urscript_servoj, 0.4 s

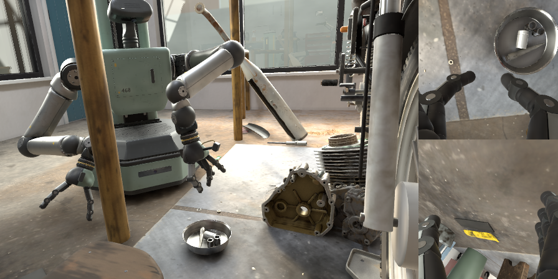R joints -13 39 -19 133 -25 -103 -33, 379 -330 88, 33 -49 -81, 8 87 -49, 126, tips 0 -75 145, 23 74 147, 0 74 147, -23 74 147. L joints 99 14 -115 93 -73 -7 -66, 566 95 155, 22 15 -97, 58 -81 0, 33, tips 0 26 145, 23 -102 129, 0 -25 146, -23 -98 133. Torso joints 10. Camera 1386 -222 548, -89 37 -26, 40 91 -6
servoj([-0.2343, 0.6881, -0.3354, 2.3157, -0.4410, -1.8061, -0.5800]) # right
rq_move(0) # right
set_thumb([0.000, -0.075, 0.145]) # right
set_index([0.023, 0.074, 0.147]) # right
set_middle([0.000, 0.074, 0.147]) # right
set_ring([-0.023, 0.074, 0.147]) # right
servoj([1.7206, 0.2517, -2.0035, 1.6283, -1.2719, -0.1237, -1.1511]) # left
rq_move(188) # left
set_thumb([0.000, 0.026, 0.145]) # left
set_index([0.023, -0.102, 0.129]) # left
set_middle([0.000, -0.025, 0.146]) # left
set_ring([-0.023, -0.098, 0.133]) # left
set_torso([0.010])

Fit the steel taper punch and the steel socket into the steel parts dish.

halt
